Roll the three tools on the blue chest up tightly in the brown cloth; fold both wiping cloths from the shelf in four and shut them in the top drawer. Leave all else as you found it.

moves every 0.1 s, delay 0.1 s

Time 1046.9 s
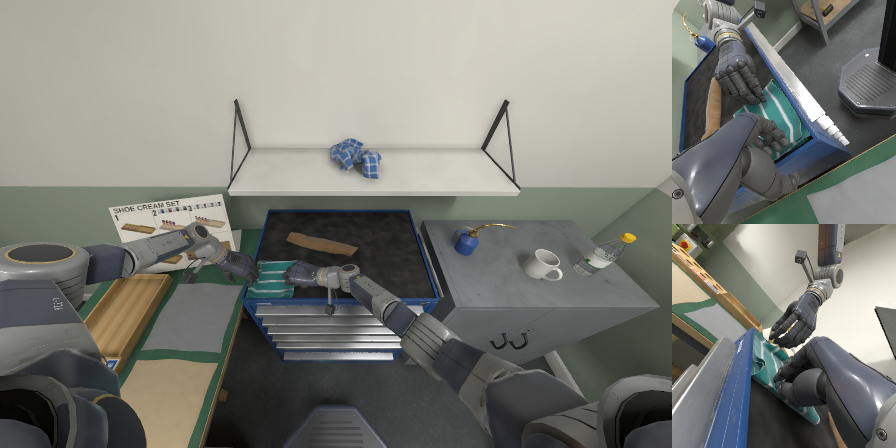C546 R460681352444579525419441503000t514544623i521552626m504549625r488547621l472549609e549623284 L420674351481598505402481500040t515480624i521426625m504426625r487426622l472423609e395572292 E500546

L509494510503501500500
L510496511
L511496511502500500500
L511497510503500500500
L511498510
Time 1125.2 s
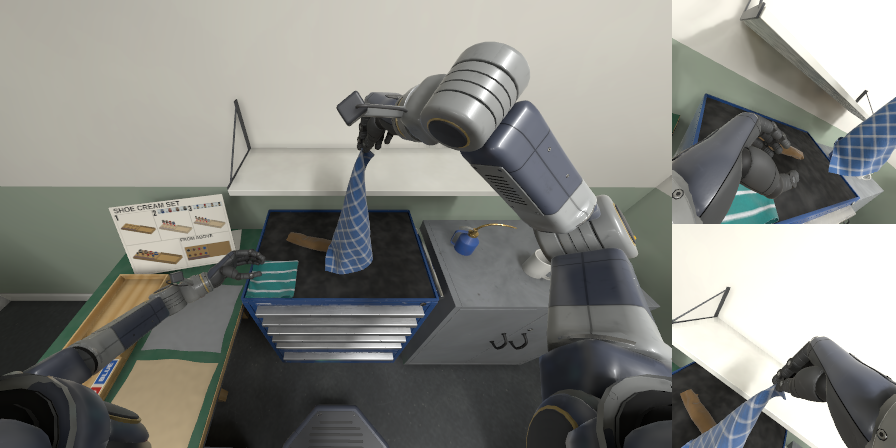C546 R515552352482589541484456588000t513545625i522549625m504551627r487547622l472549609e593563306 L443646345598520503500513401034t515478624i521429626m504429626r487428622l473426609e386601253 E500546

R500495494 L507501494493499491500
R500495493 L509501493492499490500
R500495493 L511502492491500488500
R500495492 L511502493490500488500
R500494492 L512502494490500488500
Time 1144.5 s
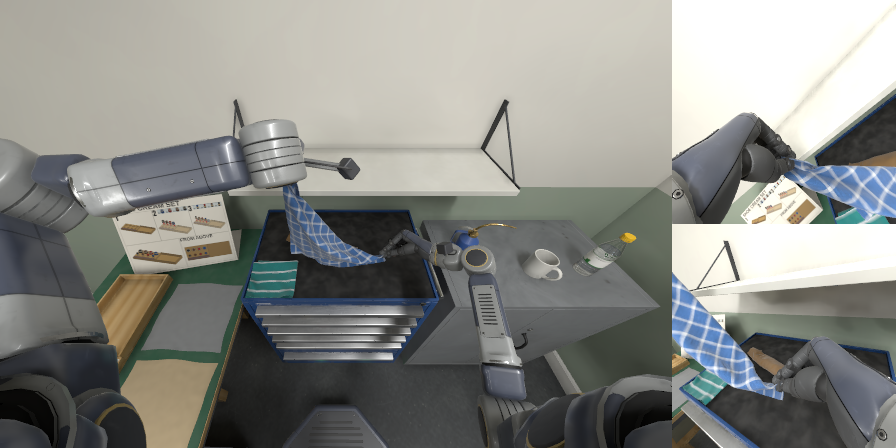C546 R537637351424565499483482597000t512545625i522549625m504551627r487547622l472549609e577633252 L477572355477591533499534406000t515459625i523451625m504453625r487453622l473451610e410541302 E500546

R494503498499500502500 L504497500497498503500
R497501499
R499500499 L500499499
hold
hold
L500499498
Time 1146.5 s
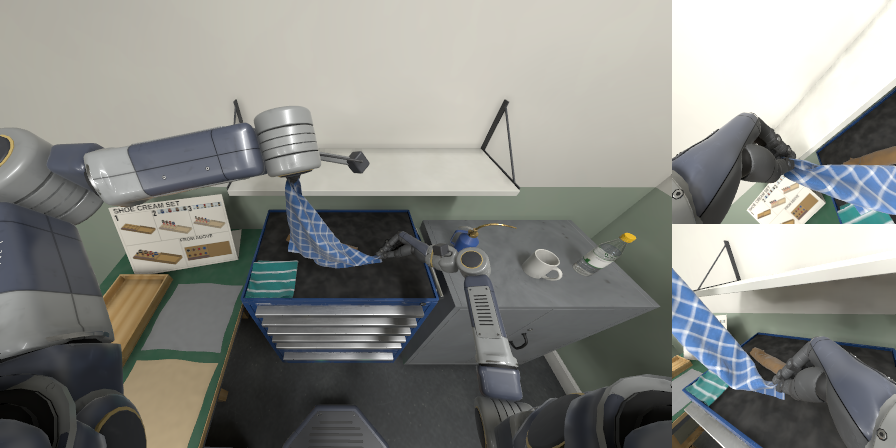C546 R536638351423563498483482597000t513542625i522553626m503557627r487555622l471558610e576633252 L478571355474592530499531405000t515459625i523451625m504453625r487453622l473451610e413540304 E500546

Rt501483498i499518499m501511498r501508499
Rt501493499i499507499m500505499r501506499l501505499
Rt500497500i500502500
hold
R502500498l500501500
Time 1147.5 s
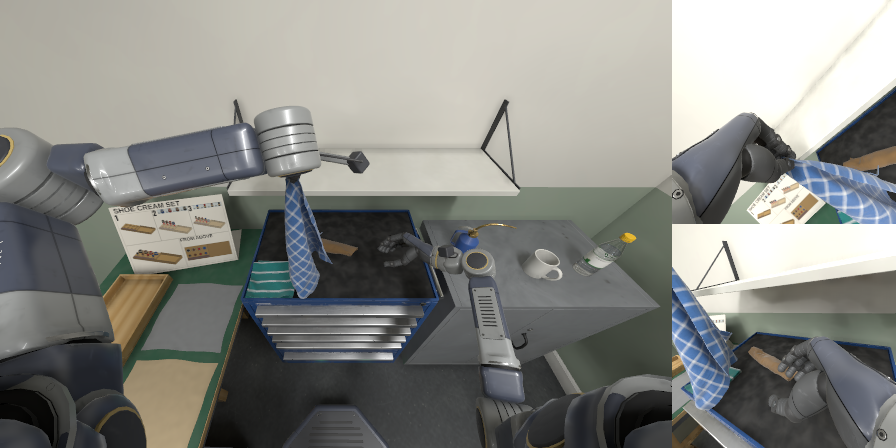C546 R540639350422563498483482597035t515522624i521572626m504571625r488572622l473574609e577633251 L478571355474592530499531405000t515459625i523451625m504453625r487453622l473451610e413540304 E500546

R516506495498498511500
R514506496497497514500
R513506497498497515500e509496506
R511506496498497515500
R509505496498498513500
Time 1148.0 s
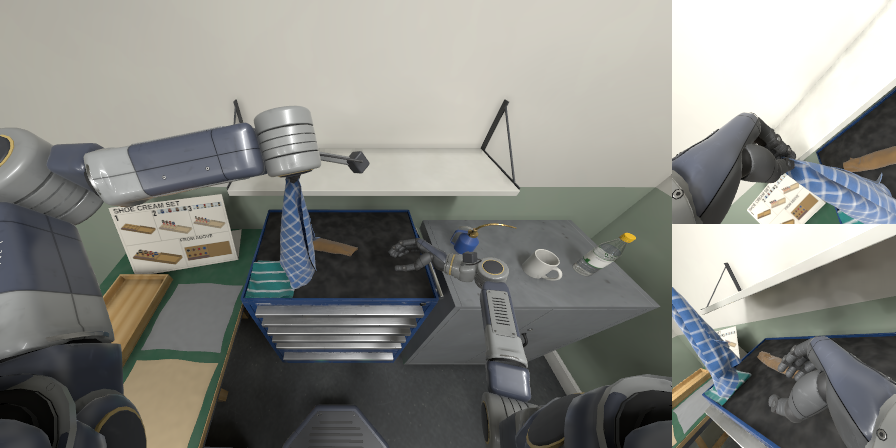C546 R548641348409542492483482597035t515522624i521572626m504571625r488572622l473574609e579632253 L478571355474592530499531405000t515459625i523451625m504453625r487453622l473451610e413540304 E500546

R506504497498498511500
R503503497498498509500
R502502498499499505500
R500501499500500502500
hold
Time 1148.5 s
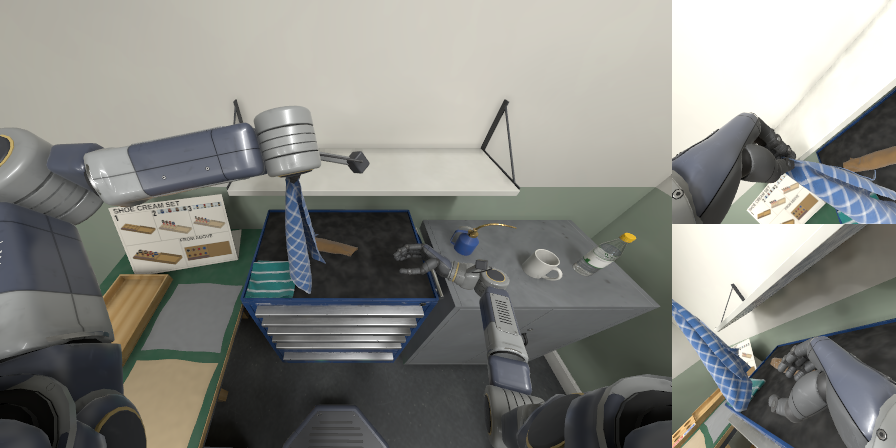C546 R551643347404526488483482597035t515522624i521572626m504571625r488572622l473574609e580631255 L478571355474592530499531405000t515459625i523451625m504453625r487453622l473451610e413540304 E500546

hold
hold
hold
hold
hold
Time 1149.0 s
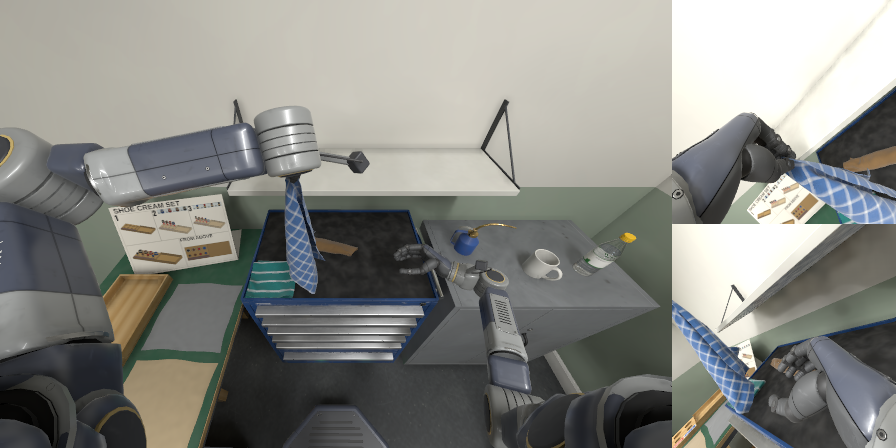C546 R551643347404526488483482597035t515522624i521572626m504571625r488572622l473574609e580631255 L478571355474592531499531405000t515459625i523451625m504453625r487453622l473451610e413540304 E500546

R499499499
hold
hold
hold
hold
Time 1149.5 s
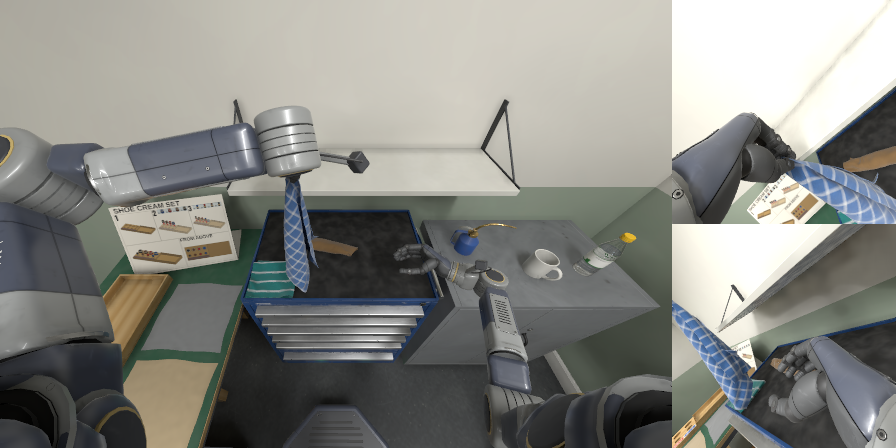C546 R550643347404526488483482597035t515522624i521572626m504571625r488572622l473574609e580631255 L478571355474592530499531405000t515459625i523451625m504453625r487453622l473451610e413540304 E500546

hold
hold
hold
hold
hold
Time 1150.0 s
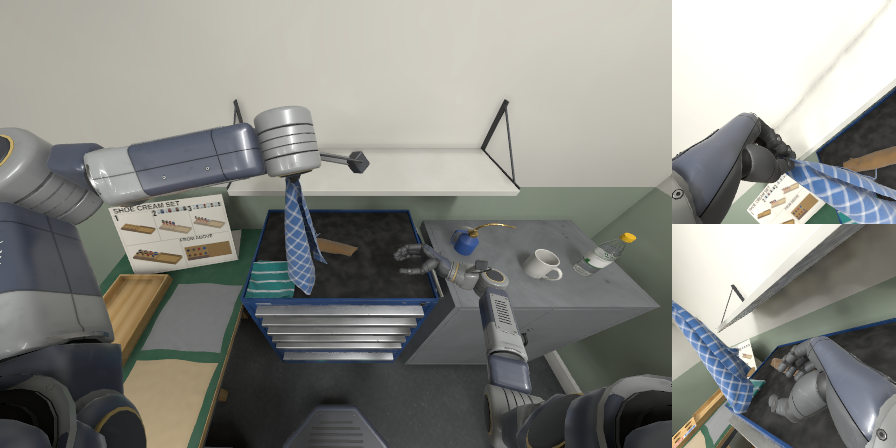C546 R550643347404526488483482597035t515522624i521572626m504571625r488572622l473574609e580631255 L478571355474592530499531405000t515459625i523451625m504453625r487453622l473451610e413540304 E500546

hold
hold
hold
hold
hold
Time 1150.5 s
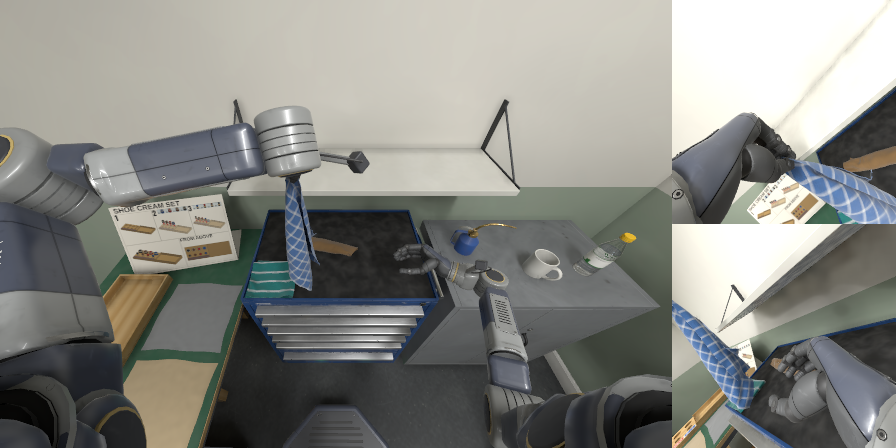C546 R550643347404526488483482597035t515522624i521572626m504571625r488572622l473574609e580631255 L478571355474592530499531405000t515459625i523451625m504453625r487453622l473451610e413540304 E500546

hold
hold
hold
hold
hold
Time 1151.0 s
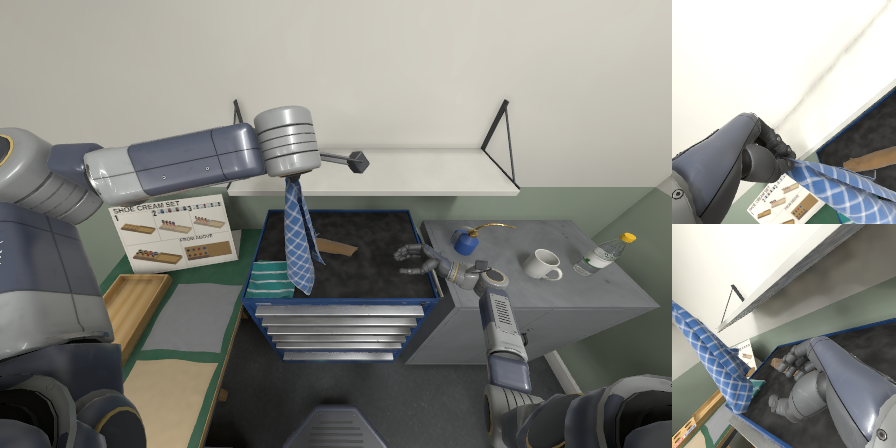C546 R550643347404526488483482597035t515522624i521572626m504571625r488572622l473574609e580631255 L478571355474592530499531405000t515459625i523451625m504453625r487453622l473451610e413540304 E500546

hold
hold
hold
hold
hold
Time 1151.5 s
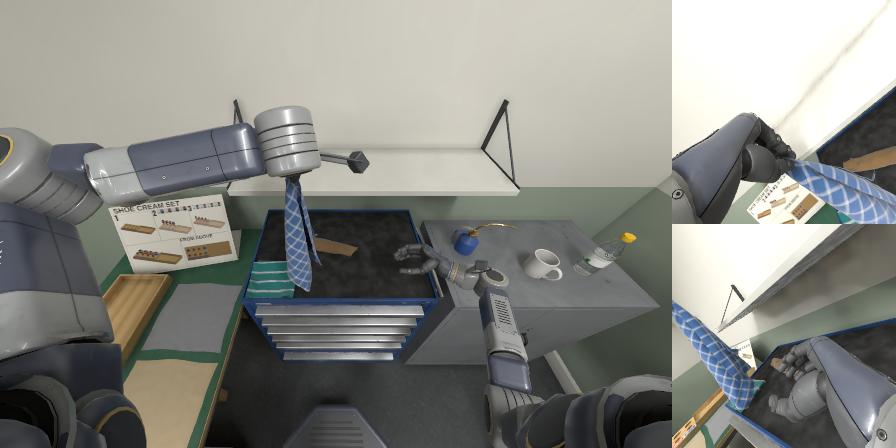C546 R550643347404526488483482597035t515522624i521572626m504571625r488572622l473574609e580631255 L478571355474592530499531405000t515459625i523451625m504453625r487453622l473451610e413540304 E500546

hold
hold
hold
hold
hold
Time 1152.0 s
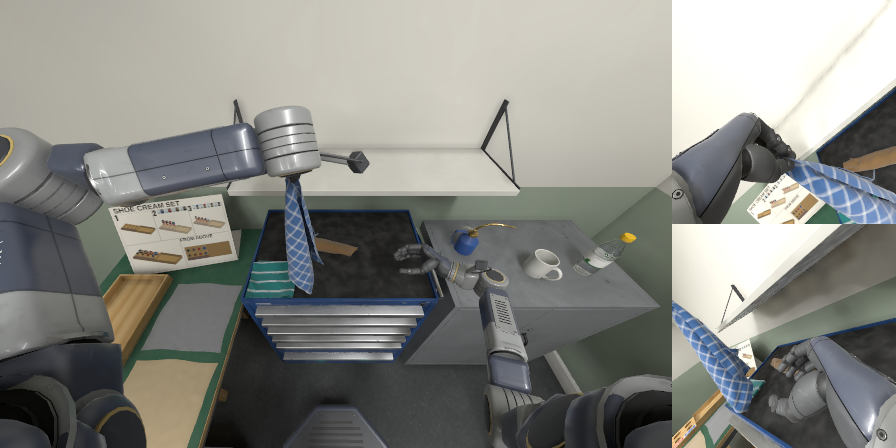C546 R550643347404526488483482597035t515522624i521572626m504571625r488572622l473574609e580631255 L478571355474592530499531405000t515459625i523451625m505453625r487453622l473451610e413540304 E500546

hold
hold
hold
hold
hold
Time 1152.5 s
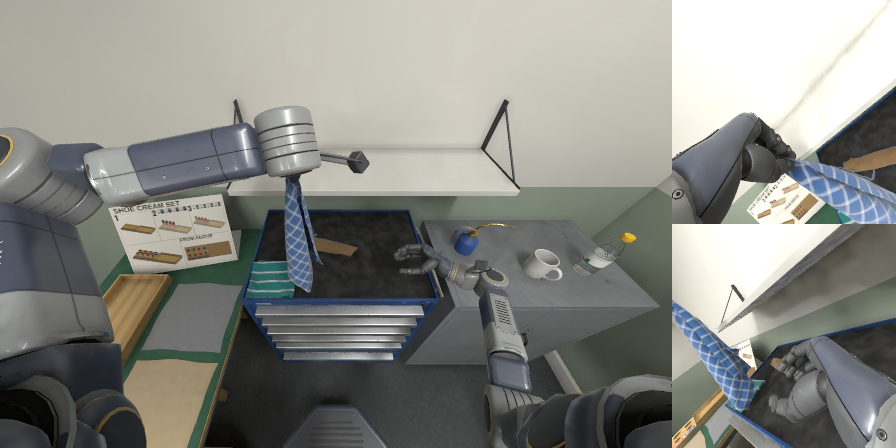C546 R550643347404526488483482597035t515522624i521572626m504571625r488572622l473574609e580631255 L478571355474592530499531405000t515459625i523451625m504453625r487453622l473451610e413540304 E500546

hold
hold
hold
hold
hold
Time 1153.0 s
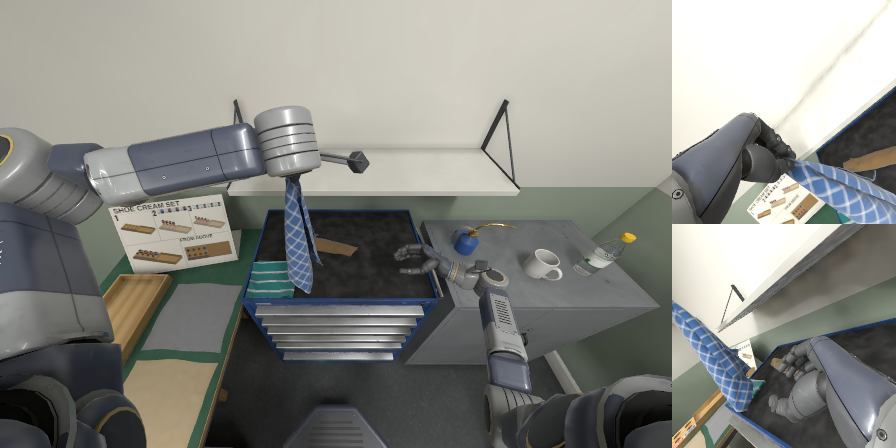C546 R550643347404526488483482597035t515522624i521572626m504571625r488572622l473574609e580631255 L478571355474592530499531405000t515459625i523451625m505453625r487453622l473451610e413540304 E500546

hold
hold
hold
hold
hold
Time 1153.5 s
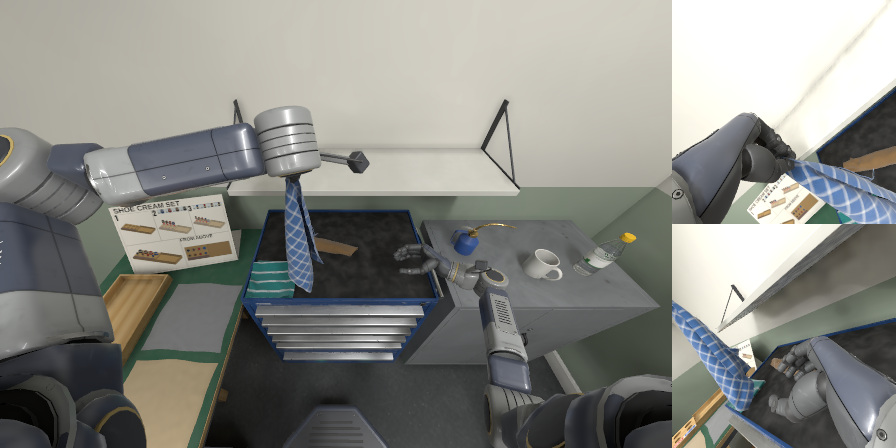C546 R550643347404526488483482597035t515522624i521572626m504571625r488572622l473574609e580631255 L478571355474592530499531405000t515459625i523451625m505453625r487453622l473451610e413540304 E500546

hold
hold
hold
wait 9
R499499498t500501500i500499500r500499500l500499500
R497499497500501500500t500503500i500498500r500495500l500495500
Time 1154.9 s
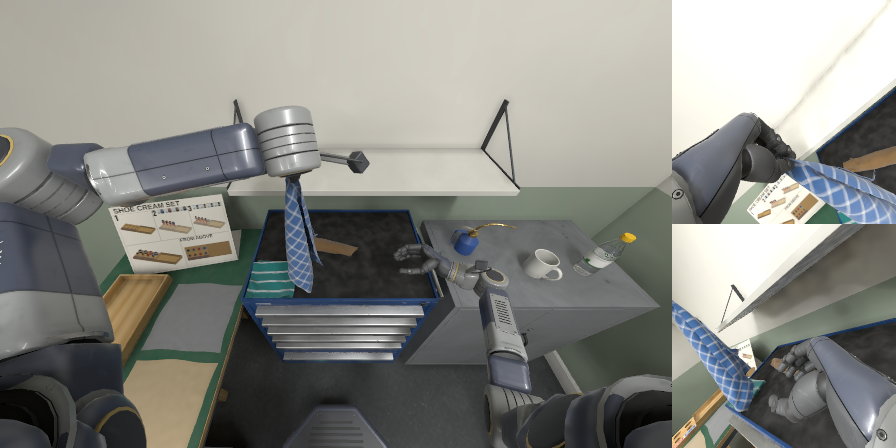C546 R550643347404526488483482597035t515522624i521572626m504571625r488572622l473574609e580631255 L478571355474592530499531405000t515459625i523451625m505453625r487453622l473451610e413540304 E500546

R495500496500502501500t501515497i500492498m500497499
R491501494500504501500t500503500i500498500m500499500
R486501492501506502500t501514496i500492498m500495499
R481501490501509503500t499496501i500501501m500498501
R477501489501511503500t500504499i500498499m500499500
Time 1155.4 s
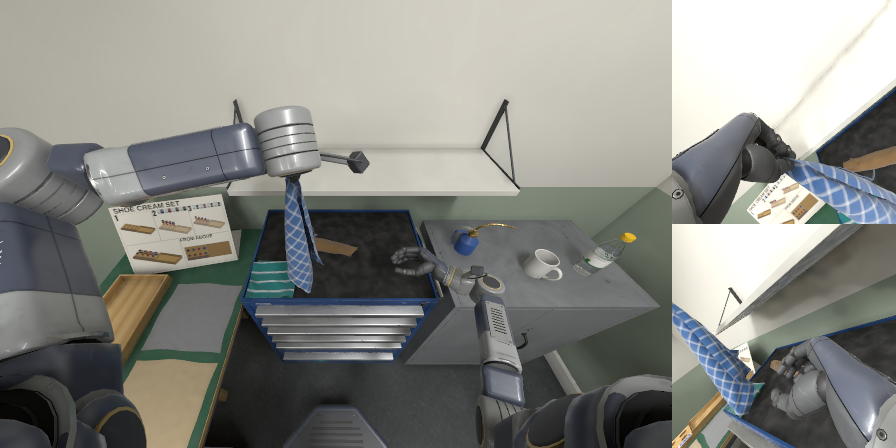C546 R545643345403523496492481598018t516533622i521564624m504568624r488567622l473569609e570635247 L478571355474592530499531405000t515459625i523451625m505453625r487453622l473451610e413540304 E500546

R473501489501513504500t501512496i499493498m500497499
R471502490501514505500t500495501i500501500m500499500
R471502491501515504500
R471502492502515504500i500506502
R470502493502514505500
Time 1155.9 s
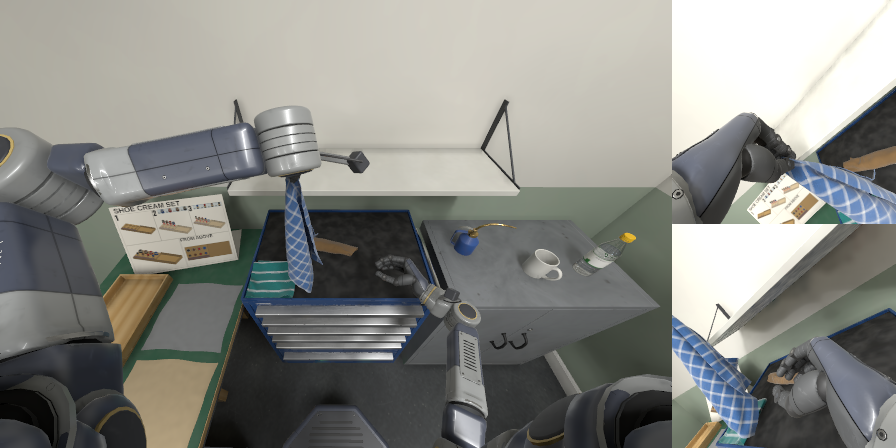C546 R531644341404516523519480596022t515529623i521565625m504567625r488567622l473569609e544636232 L478571356474592530499531405000t515459625i523451625m505453625r487453622l473451610e413540304 E500546

R470503494501514505500e457487480
R470503495501514504500e457484483
R470502497501514504500
R470502499501512504500
R470503500501509503500
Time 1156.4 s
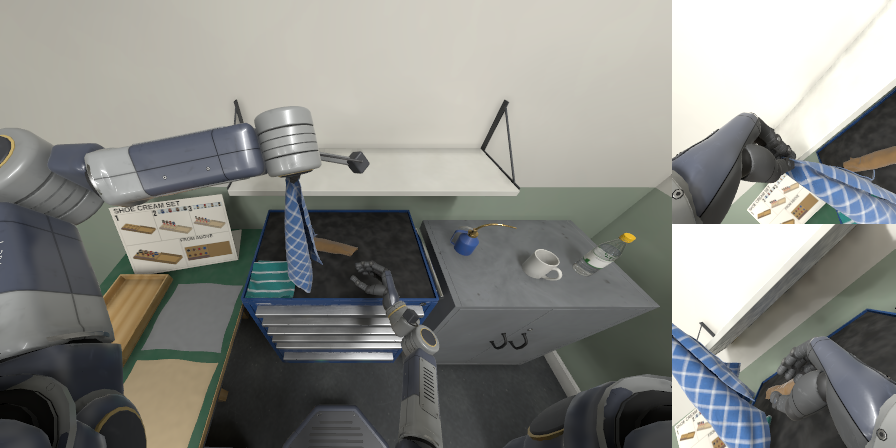C546 R514646340413507548546481587025t515527624i521567625m504567625r488567622l473569609e522627223 L478571356474592530499531405000t515459625i523451625m505453625r487453622l473451610e414540304 E500546

R472503502501508502500
R476502504501507502500
R481501505501505502500
R485501504501504501500
R490501502500503501500
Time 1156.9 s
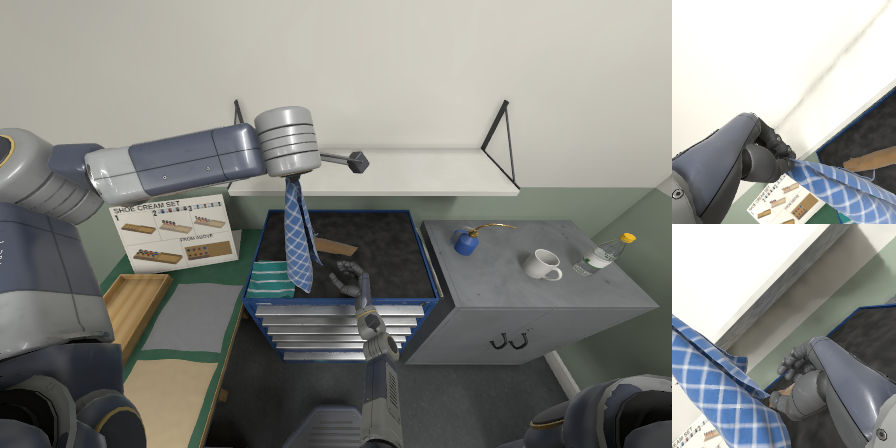C546 R501647343419503559558481579025t515527624i521567625m504567625r488567622l473569609e510621225 L478571356474592530499531405000t515459625i523451625m505453625r487453622l473451610e414540304 E500546

R495500500
hold
hold
hold
hold
hold
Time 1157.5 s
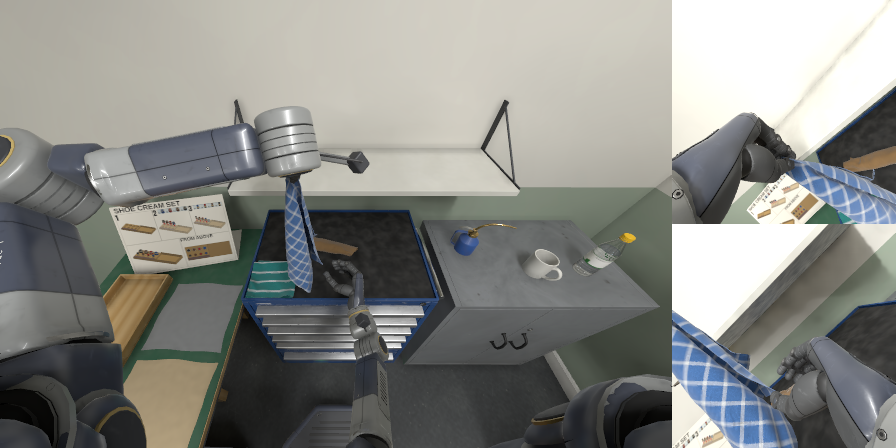C546 R499647344421502561559482578025t515527624i521567625m504567625r488567622l473569609e509620225 L478571356474592530499531405000t515459625i523451625m505453625r487453622l473451610e414540304 E500546

hold
R502500499
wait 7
R500499499
R499499500
R497499502
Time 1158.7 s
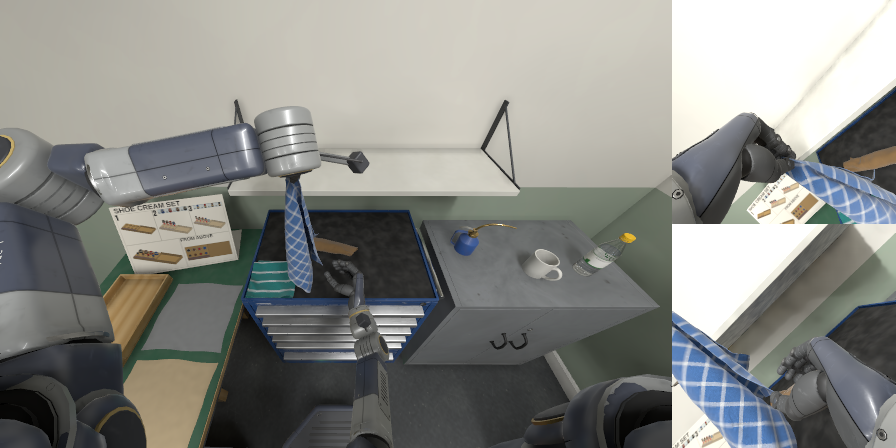C546 R499647344421502561559482578025t515527624i521567625m504567625r488567622l473569609e509620226 L478571356474592530499531405000t515459625i523451625m505453625r487453622l473451610e414540304 E500546

R496499503
R495499503
R494499504
R493499505
R492500505
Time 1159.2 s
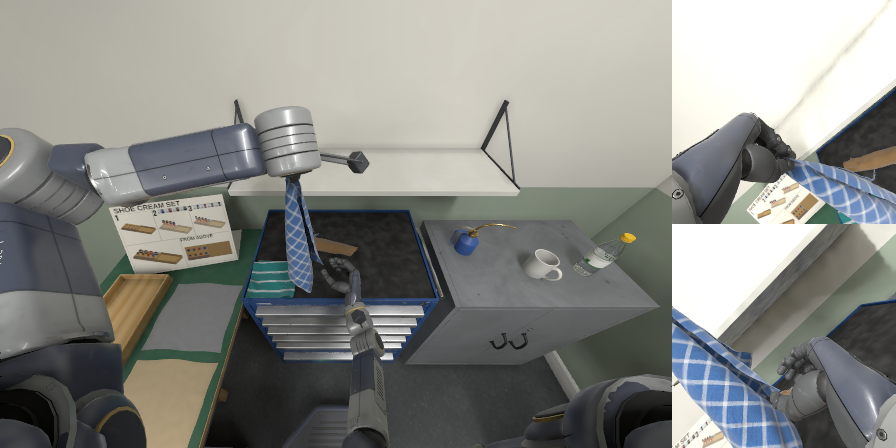C546 R496647347420502561559482578025t515527624i521567625m504567625r488567622l473569609e508619228 L478571356474592530499531405000t515459625i523451625m505453625r487453622l473451610e414540304 E500546

R492499505
R493499505
R493499504
R494499504
R495499503
